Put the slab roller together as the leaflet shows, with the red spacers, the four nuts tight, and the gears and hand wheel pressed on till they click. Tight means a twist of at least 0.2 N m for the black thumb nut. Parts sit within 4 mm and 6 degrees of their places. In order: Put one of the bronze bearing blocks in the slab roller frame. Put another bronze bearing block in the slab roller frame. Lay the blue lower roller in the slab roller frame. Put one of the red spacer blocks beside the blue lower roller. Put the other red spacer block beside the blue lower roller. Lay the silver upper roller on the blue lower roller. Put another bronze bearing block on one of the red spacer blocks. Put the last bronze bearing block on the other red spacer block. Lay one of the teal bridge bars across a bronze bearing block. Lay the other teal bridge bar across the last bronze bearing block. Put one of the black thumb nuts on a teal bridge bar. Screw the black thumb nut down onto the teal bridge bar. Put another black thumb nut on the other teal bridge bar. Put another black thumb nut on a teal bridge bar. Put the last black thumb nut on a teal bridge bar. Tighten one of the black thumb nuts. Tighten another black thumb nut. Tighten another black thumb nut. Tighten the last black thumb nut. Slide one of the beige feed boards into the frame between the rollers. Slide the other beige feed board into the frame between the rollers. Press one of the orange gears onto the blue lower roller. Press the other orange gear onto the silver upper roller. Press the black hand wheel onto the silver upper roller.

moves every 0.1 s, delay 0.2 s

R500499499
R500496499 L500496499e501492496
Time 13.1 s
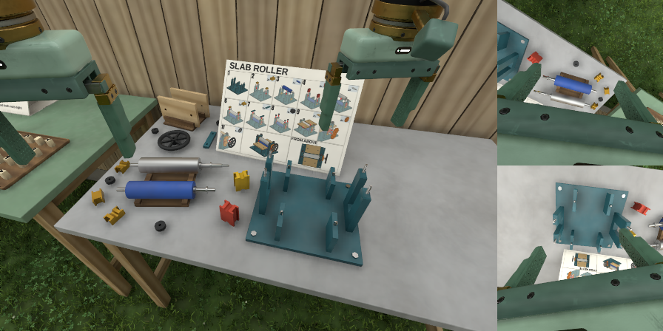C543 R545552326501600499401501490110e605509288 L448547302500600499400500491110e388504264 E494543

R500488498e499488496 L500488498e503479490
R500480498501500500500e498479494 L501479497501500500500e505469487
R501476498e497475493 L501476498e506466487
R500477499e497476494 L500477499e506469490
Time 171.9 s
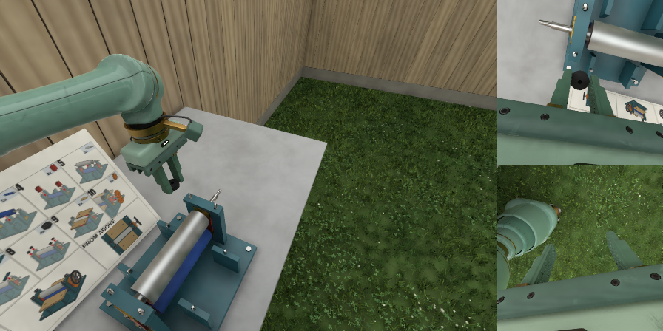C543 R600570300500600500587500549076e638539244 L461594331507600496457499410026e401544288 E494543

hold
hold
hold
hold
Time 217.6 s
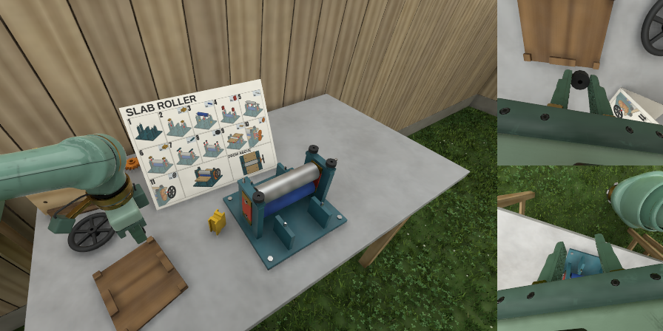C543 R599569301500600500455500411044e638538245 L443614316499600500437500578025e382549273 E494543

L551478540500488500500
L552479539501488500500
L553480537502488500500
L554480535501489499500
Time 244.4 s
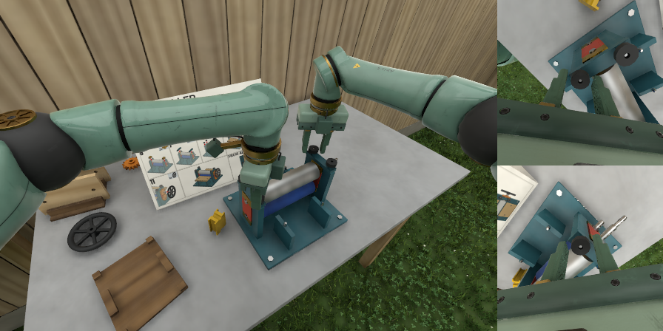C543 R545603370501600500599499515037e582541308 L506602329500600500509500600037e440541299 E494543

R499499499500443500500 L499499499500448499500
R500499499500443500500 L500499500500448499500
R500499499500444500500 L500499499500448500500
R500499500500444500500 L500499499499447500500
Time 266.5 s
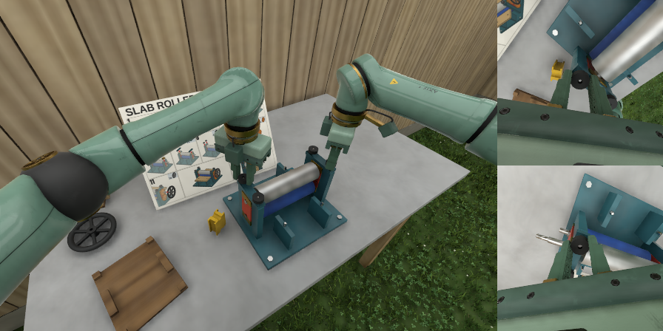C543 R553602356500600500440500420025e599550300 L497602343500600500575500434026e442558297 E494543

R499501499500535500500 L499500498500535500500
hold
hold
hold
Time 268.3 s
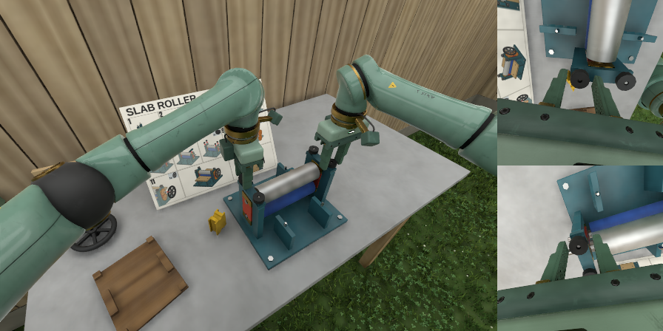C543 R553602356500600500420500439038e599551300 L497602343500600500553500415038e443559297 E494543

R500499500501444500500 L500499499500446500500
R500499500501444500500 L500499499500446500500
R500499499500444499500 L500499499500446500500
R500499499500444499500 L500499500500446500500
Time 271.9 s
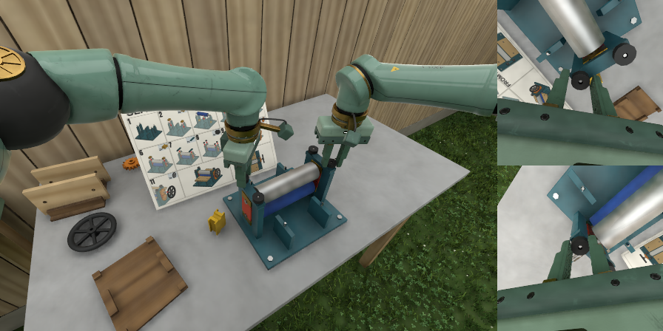C543 R553602356500600500400500508025e598531301 L497601343500600499462500408026e445526298 E494543

R500500499499557501500 L500500500501555500500
R500500499500557500500 L500500500501554500500
R501500499500556500500 L500500500501554500500
R501500499500556501500 L500500501501554500500e497511501
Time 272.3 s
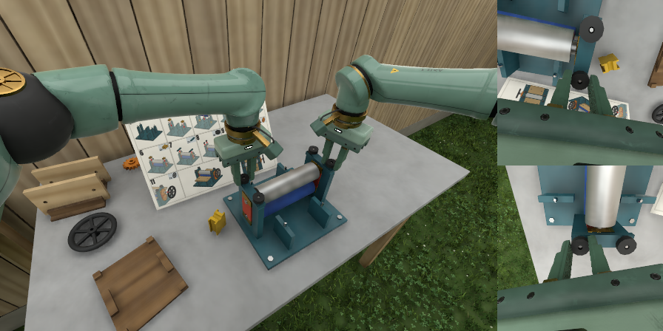C543 R553602356500600500437500578024e599533301 L497602343500600499408500462026e442531299 E494543

R501500498500557501500 L500500501501554500500
R501500498499557501500 L500500501501554500500
R501500498499557501500 L500500501501555500500
R501500498499557501500 L500500501501555500500
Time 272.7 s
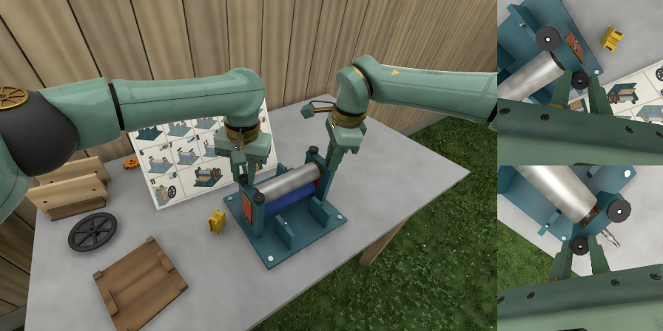C543 R553602356500600500514500599024e599535301 L497602343500600499407500538026e441536299 E494543

R501500498499557500500 L500500500501554500500
R500500498499557500500 L501500500501554500500
R500500498499557501500 L501500500501554499500
R500500498499556501500 L501500500501554499500
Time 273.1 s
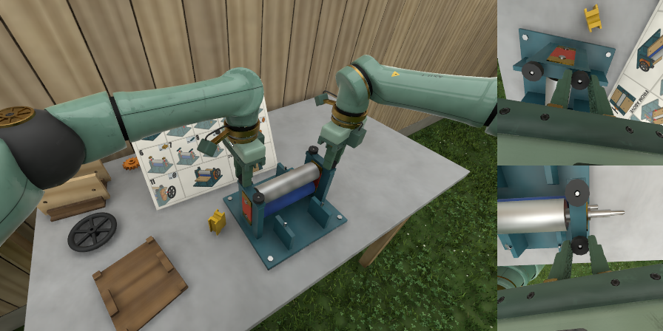C543 R553602356500600500587500549024e600538301 L497602343500600499471501596026e440543299 E494543

R500500497499556501500 L501500500501555500500
R500500497499557501500 L501500500501555500500
R500500498499557501500 L501500500501554500500
R500500498499557502500 L501500500501554499500
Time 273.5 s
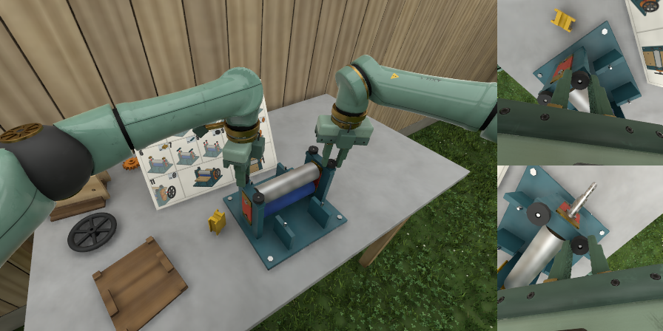C543 R554602356501600500596499471024e600541301 L497602343499600499547501588026e440548299 E494543

R500501498500557501500 L501500500501555499500
R500501498500557501500 L501500499501555499500
R500501498500556501500 L501501499501554499500
R500501498500556501500 L501501499501554499500
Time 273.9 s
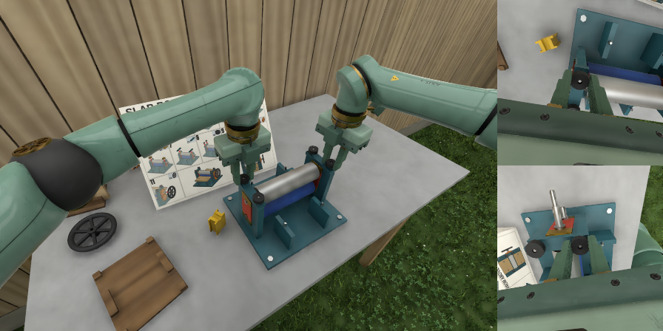C543 R554602356500600500544500410024e600544301 L497602343499600499596501529026e442553298 E494543

R500501498500557501500 L501501499501555499500
R500501498500557501500 L500501499501555499500
R500501498499557501500 L500501499500554499500
R500501498499556501500 L500501499500554500500
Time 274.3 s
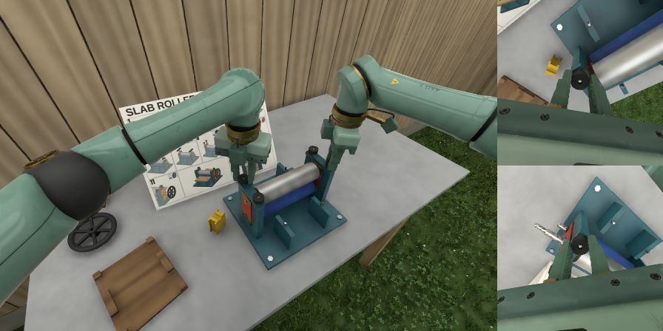C543 R554602356500600501465501406024e600548300 L497602343499600500588500453026e443557298 E494543

R500501498499556501500 L500501499500555500500
R500501498499553501500 L500501499500551500500
R500501498499535501500 L500501499500533500500
hold
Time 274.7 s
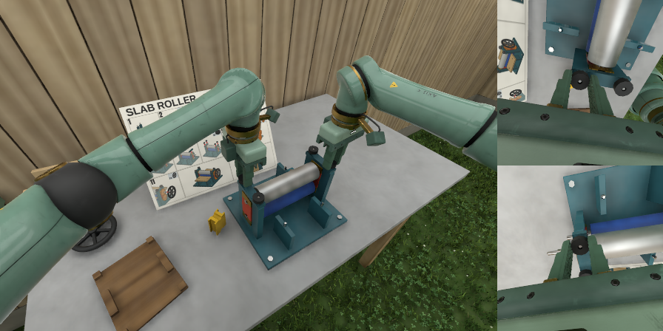C543 R554602356501600501412501452024e600551300 L497602343500600500539500408026e444560297 E494543

hold
hold
R500499499500500500500 L500499500500500500500
hold
hold
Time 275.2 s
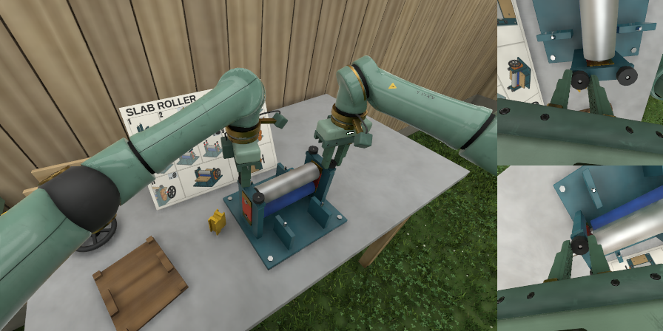C543 R554602356501600501404501471024e599552300 L497602343500600500520500402026e445561297 E494543

hold
R500500499500497501513 L500500499500497500512
R500501498499492501500 L500501499500492500500
R500500498499474500500 L500501499500475500500
R500499499500455500500 L500499500500457500500
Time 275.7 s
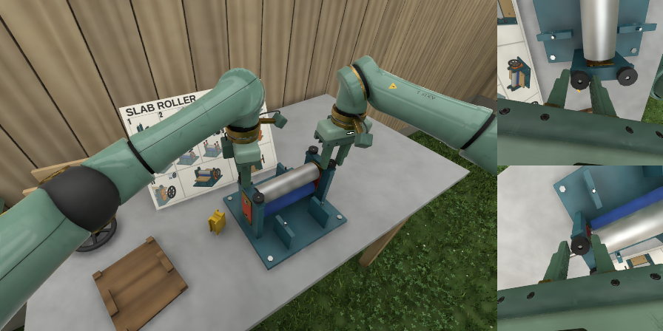C543 R553603356500600500406500467037e600552300 L497602343500600500524500403038e444561297 E494543

R500499500500445500500 L499499500500448500500
R500499500500444499500 L499499499500446500500
R500499499500444499500 L500499499500446499500
R500499499500444499500 L500499499500446499500
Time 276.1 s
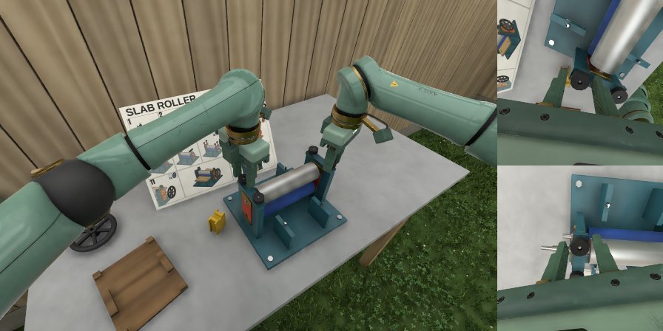C543 R554603356500600500450500414037e600549300 L497602343499600500580500440038e443558297 E494543

R501499499500444499500 L500499499500446500500
R500500500500443499500 L500499499499446500500
R500499500500443499500 L500500500499446500500
R500499500500444499500 L500500500500446500500
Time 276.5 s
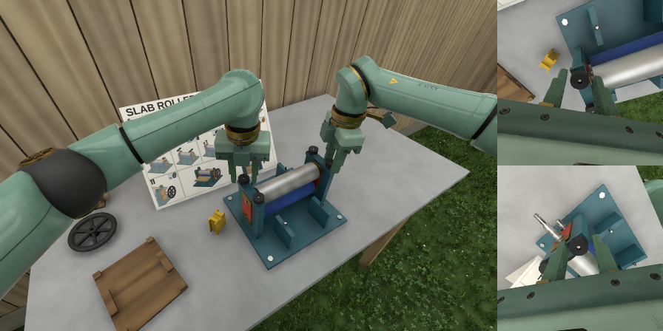C543 R554603356501600500528500404037e600545301 L497602343500600500599500513038e441554298 E494543

R500499500500444499500 L500499499500446500500
R500499499500444499500 L500499499500446500500
R499499499500443500500 L500499499500446500500
R500499499500443500500 L500499499500446500500
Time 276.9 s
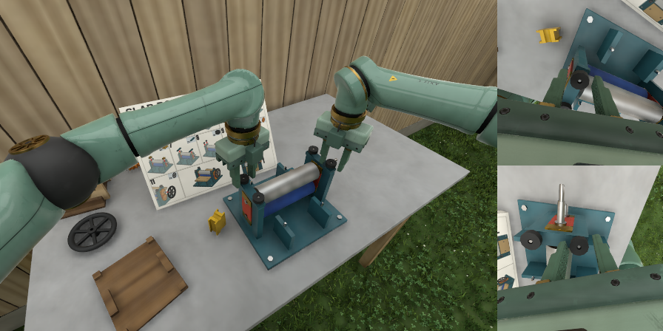C543 R554603356502600501584499446037e600542301 L497602343500600500568500573038e441551299 E494543

R501499500500444499500 L500499499499446499500
R500499500500444499500 L500499499499446499500
R499499500500444499500 L499499500500446500500
R500500499500444499500 L499500500500446500500
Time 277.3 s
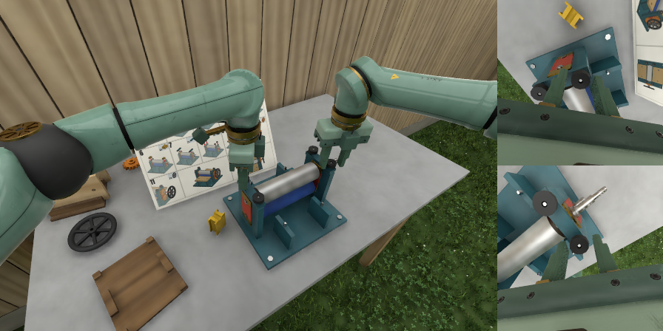C543 R554602356502600502594498534037e600538301 L497602343500600499487501599038e440546299 E494543

R500499499500444499500 L500499499500446500500
R500499500500443499500 L500499499499446500500
R499499500499443499500 L500499499500446499500
R500499500500444499500 L500500499500446499500e501485500
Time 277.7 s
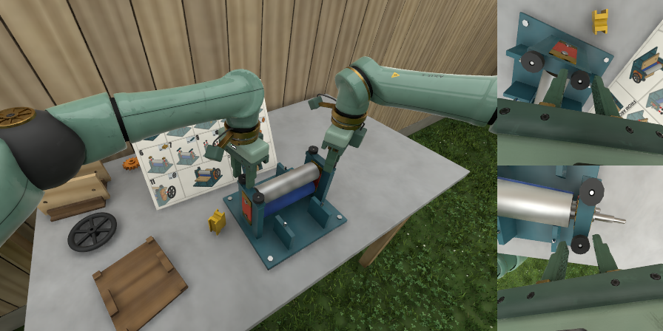C543 R554603356501600502540498592037e600536301 L497602343500600500421500562038e440541299 E494543

R500499499500444499500 L500499499500446500500
R500499499500443500500 L501498500500446500500
R500499499499443499500 L500499500500446499500
R500499500500444499500 L499500500500446499500
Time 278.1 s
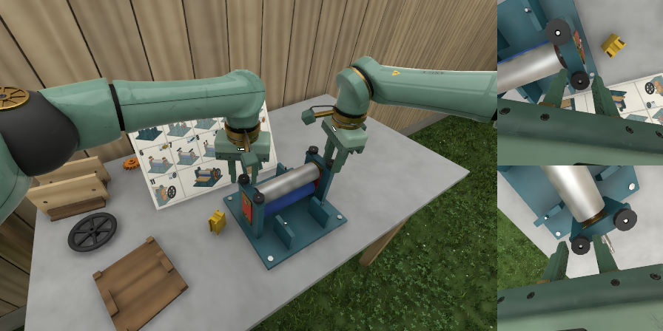C543 R553602356500600502460498592037e600534301 L497602343500600500401500488038e441535299 E494543

R499499500500444499500 L499499499500446499500
R500499499500444499500 L501499499499446499500
R500499499499443499500 L501499499499446499500e507486498
R500500499500447499500 L500499500500450500500
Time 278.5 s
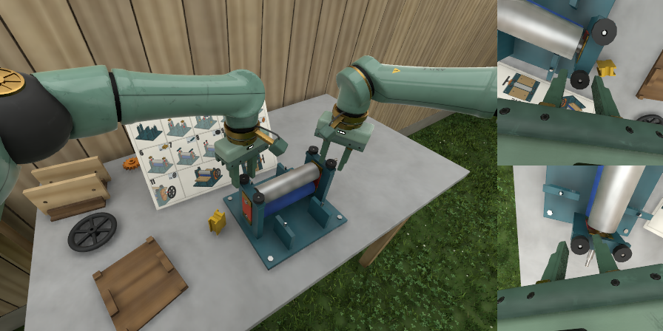C543 R553602356500600501410499544037e599532301 L497602343500600500431500428038e442531299 E494543

R500500499500466500500 L499499499500468500500
R500499499500487500500 L500499499500488500500
hold
hold
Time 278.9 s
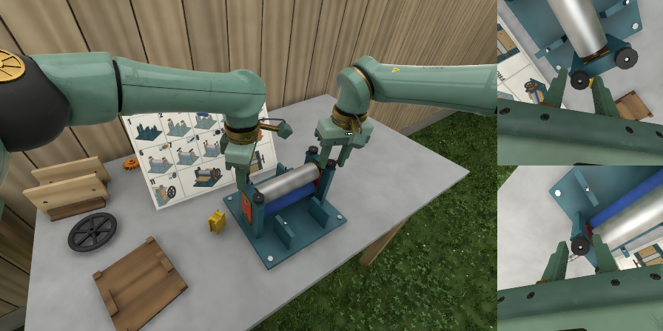C543 R554602356499600500401499484037e599531301 L497602343500600500482500402038e444526298 E494543

R500500499500523500463 L500500499500522500463
R500500499499546500500 L500500499500544500500
R499500500499556500500 L500500499500554500500
R500500500500557501500 L500500499501555500500
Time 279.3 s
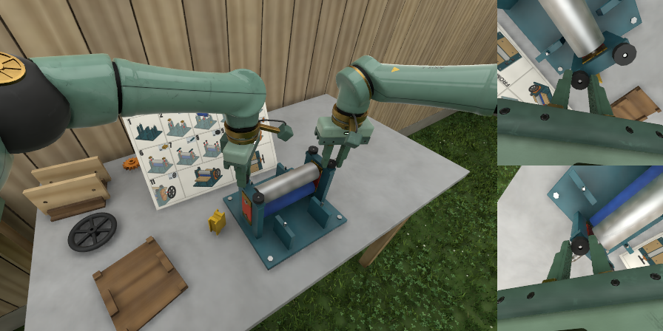C543 R553602356500600500401500515025e598531301 L497602343500600500453500411025e443529298 E494543

R500500500500557501500 L500500499501555500500e494510501
R500500500499557501500 L500500499500555500500
R500500500499557501500 L500500500500555500500
R500500500499557501500 L500500500501554500500
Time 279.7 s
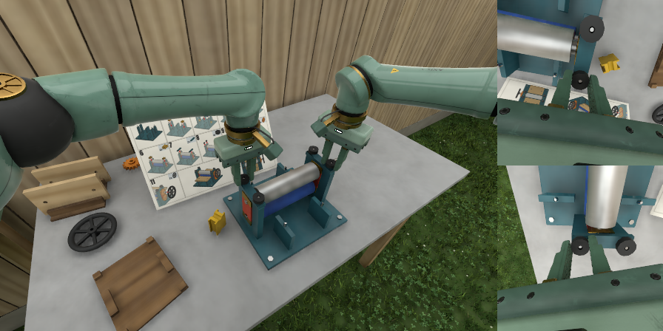C543 R553602356500600500444500583025e599533301 L497602343500600500404500471024e441534299 E494543

R500500500499557501500 L500500500501554500500
R500500499499556501500 L500500499501555500500
R500500499499556501500 L500500499500555500500
R500500499499557501500 L500500499500555500500
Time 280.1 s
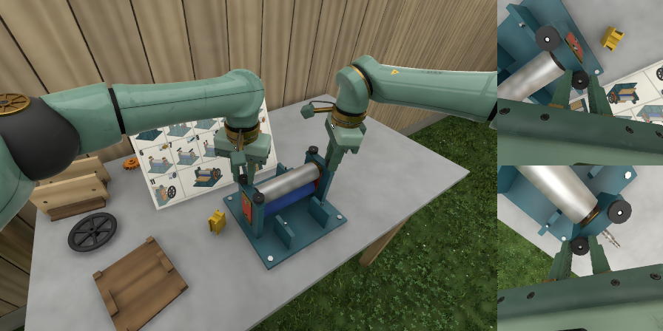C543 R553602356499600500512500599025e599535301 L497602343500600500408500538024e440538299 E494543

R501500499499557501500 L500500499500555500500
R500500499499557502500 L500500499500554500500
R500500499499557502500 L501500499501554500500
R500500499499557502500 L501500499501555500500
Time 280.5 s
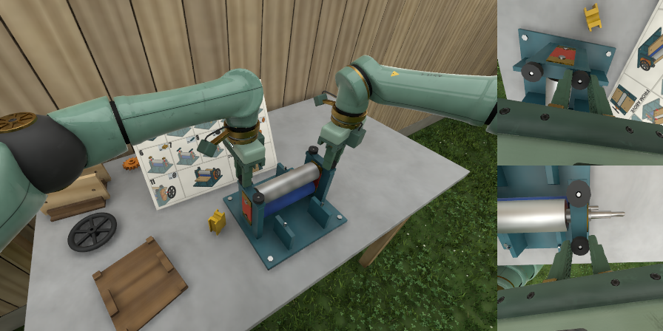C543 R553602356500600501586500551025e600538301 L497602343500600499472501596024e440545299 E494543

R500500498499557502500 L501500499501555500500
R500500498499557502500 L501500499501555500500
R500500498499557502500 L500501499501555500500
R500500498500556502500 L500501498501555500500
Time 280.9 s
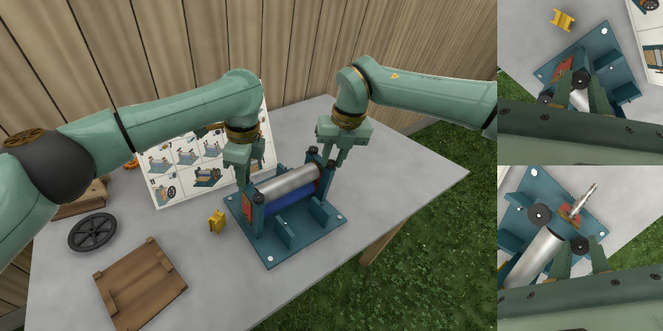C543 R554603356500600501598500482025e600540301 L497602343500600499539501592024e440549299 E494543

R500500498500556502500 L500501498501554500500
R500500498500557502500 L500501498501554500500
R500500498500557502500 L500501498501555499500
R500500498500557501500 L500501498500555499500
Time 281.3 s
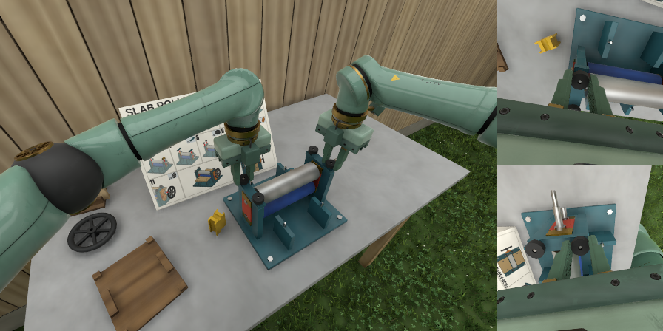C543 R554603356500600500554500416025e600542300 L497602343499600499593501537024e441553298 E494543

R499500499500557501500 L500501498500555499500
R499500499500557501500 L500501498500555500500
R499500499499556501500 L500501498500555499500
R499500499499556501500 L500501498500555499500
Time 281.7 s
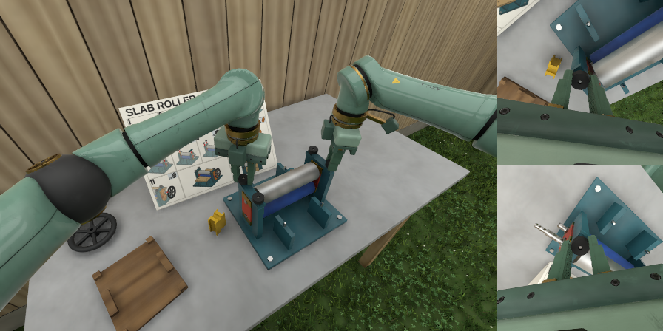C543 R554603356500600501465501406025e600547300 L497602343499600500587500451024e443558297 E494543

R499500499499557501500 L499501498500555499500
R499500499499553501500 L499501498500551499500
R500500499500534501500 L499501498500532500500
R500500499500513501500 L499501498500513500500
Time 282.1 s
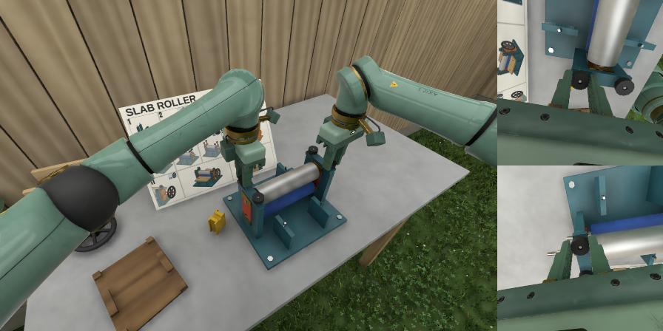C543 R553603356501600501412501452025e600550300 L497602343500600500536500407024e444561297 E494543

hold
R500500500500500501500
hold
L500499499500500500500
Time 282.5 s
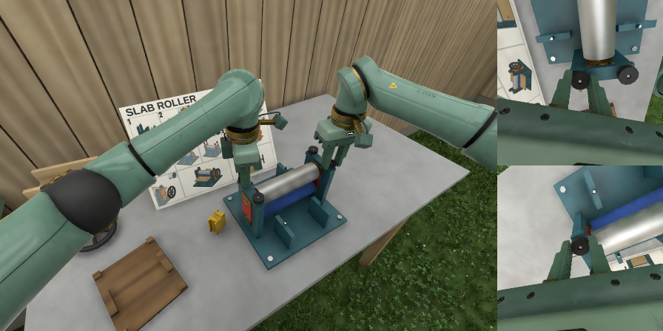C543 R553603356501600500404501471025e600551300 L497602343500600500517500401024e445563296 E494543

hold
hold
hold
L500499499500500500500
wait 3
R500500499500499501512 L500500499500499500514
R500500499500498501500 L499500499500497500500
R500500500500494501500 L499500499500491500500
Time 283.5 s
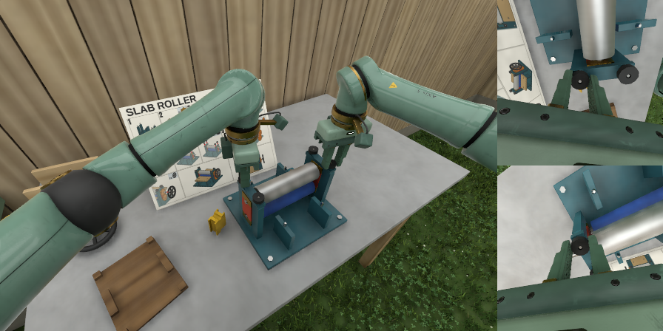C543 R554603356501600500404501471028e600551300 L497602343500600500516500401025e445563296 E494543

R499499500500479500500 L500500499500473500500
R499499499500464500500 L500500499500454500500
R499499499500457500500 L500500499500445500500
R500499499500455500500 L500499499500443500500
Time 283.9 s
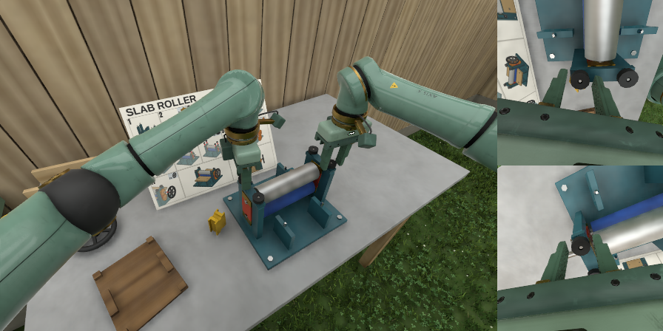C543 R554603356500600500409500458037e600551300 L497603343500600500533500406038e444562296 E494543

R500499500500455499500 L500499499499443500500
R500500500500455499500 L500499499499443499500
R500499500500455499500 L500499500500442499500
R500499499500455500500 L500499500500442500500
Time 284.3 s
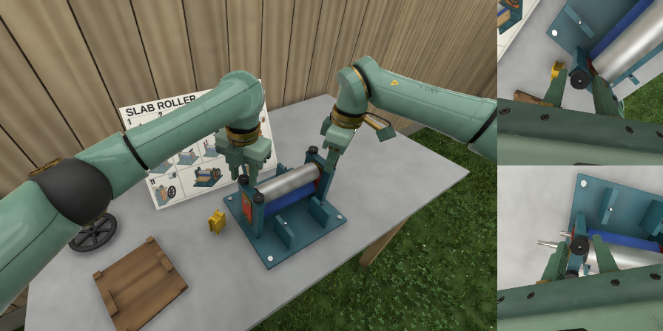C543 R553603356500600500459500409037e600547301 L497603343500600500595500468038e442557298 E494543

R500499499500456500500 L500499499500443500500
R500500499500456500500 L500499499500443500500
R500499500500455499500 L499500499499443500500
R500499500500455499500 L499499500499443500500
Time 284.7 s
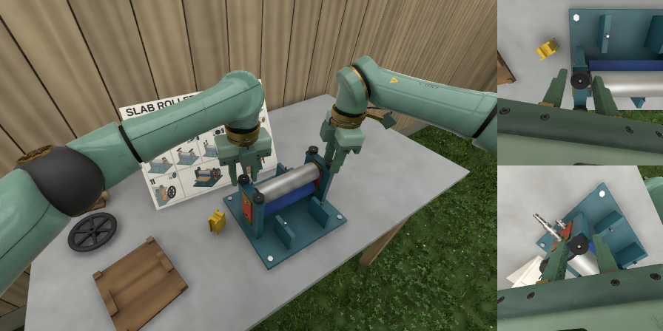C543 R553603356500600500515499401037e600545301 L497603343500600500592500539038e441554298 E494543

R500499500500455499500 L500499500500443500500
R500499500500455500500 L501499500500443500500
R500499499500455500500 L500500499500443499500
R500499499500455500500 L500499499500443499500
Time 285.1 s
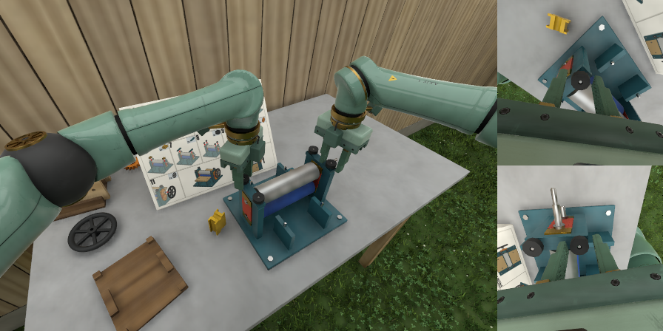C543 R554603356501600500571499430037e599542301 L497603343499600500534500594038e440549299 E494543

R500499499500455499500 L500499499500443500500
R500500500500456499500 L500499499499443500500
R500500500500456500500 L500499500499443500500
R499499500500455500500 L500499500500443499500
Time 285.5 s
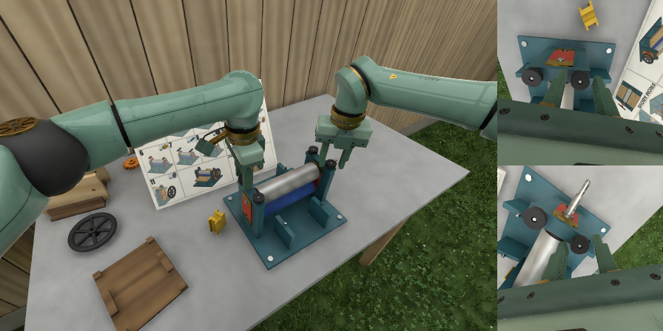C543 R554603356502600500599498488037e599539301 L497603343500600500454500589038e440545299 E494543

R500499500500455500500 L500499499500443499500
R500499499500455500500 L500500499500443499500
R500499499500455499500 L500500499499443500500e504484499
R499499499500458499500 L500499499499446500500
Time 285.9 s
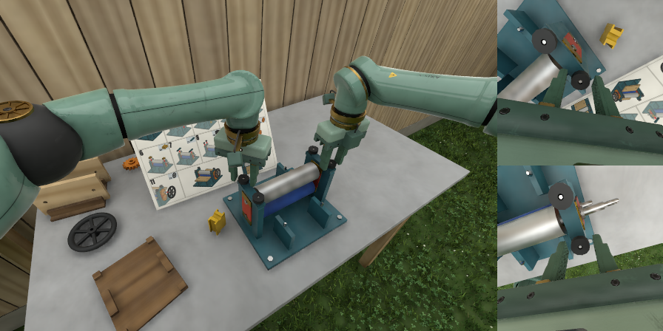C543 R553603356501600501587499550037e599537301 L497603343500600500404500526038e440540299 E494543

R499499500500473500500 L500498500500465500500
hold
hold
R500500499
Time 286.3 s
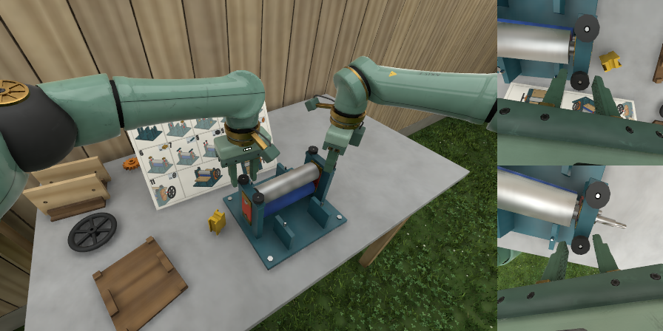C543 R553603356501600501547498588037e599536301 L497603343500600500410500457038e441534299 E494543

R500500499500503500463 L500500499500504500462
R500500499500516500500 L500500499500521500500
R500499500500531500500 L500500499500541500500
R500499499500539501500 L500500499500552500500
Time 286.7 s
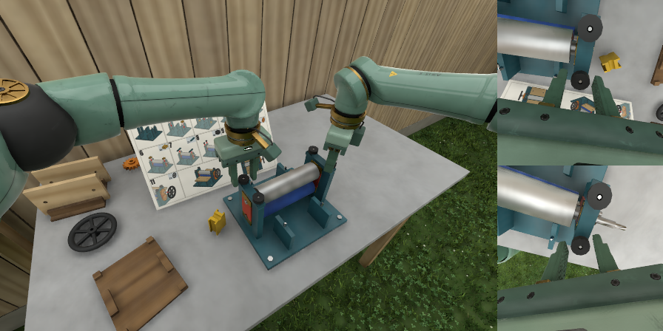C543 R553603356501600501548499588035e599536301 L497603343500600500409500458036e441534299 E494543

R500499499501541501500 L500500499500554500500
R500499499501541501500 L500500499500554500500
R500499499500540501500 L500500499500554500500
R500499499500540501500 L500500499500554500500
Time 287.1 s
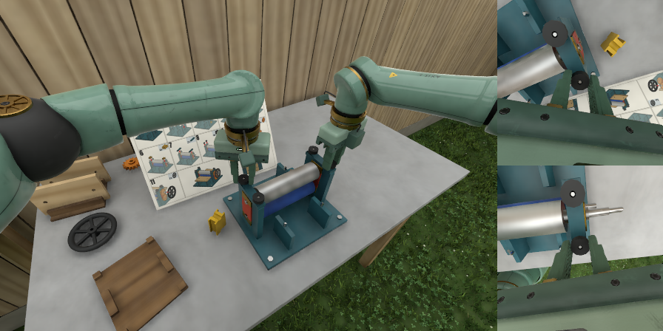C543 R553603356501600501584498554025e599537301 L497603343500600499403500522026e440539299 E494543

R500499499500540501500 L500500499500554500500
R500499499501540501500 L500500499500554500500
R500499499501541502500 L500500499500553500500
R500499499501541502500 L500500499500553500500
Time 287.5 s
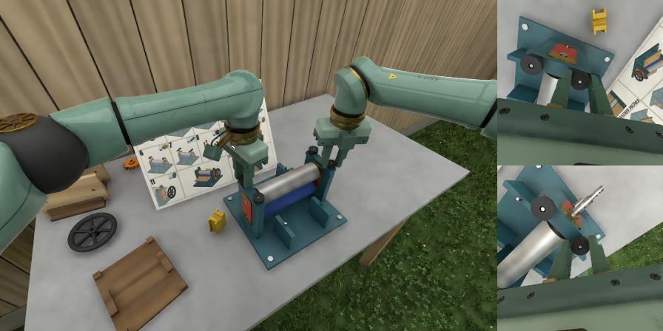C543 R554603356502600501600498499025e599539301 L497603343500600499446501584026e440545299 E494543

R500499499501540501500 L500500499500554500500
R500499499501540501500 L500500499500554500500
R500500499501540502500 L500500499500554500500
R500500499501541502500 L500500498500554500500
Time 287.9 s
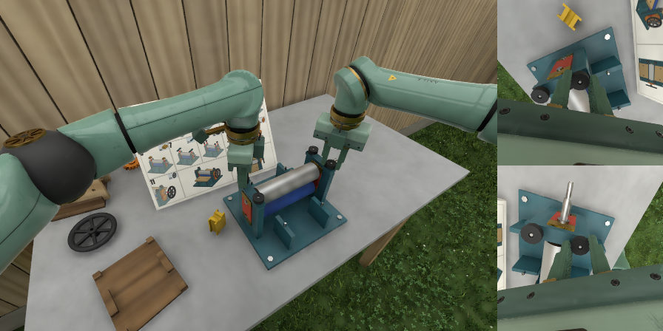C543 R554603356502600500579499438025e599542301 L497603343499600499530501595026e441551299 E494543

R500500499501541501500 L500500498500554500500
R500500499501540501500 L500500498500554500500
R500500499501540501500 L500500498500553500500
R500500499501541501500 L500500498501553500500
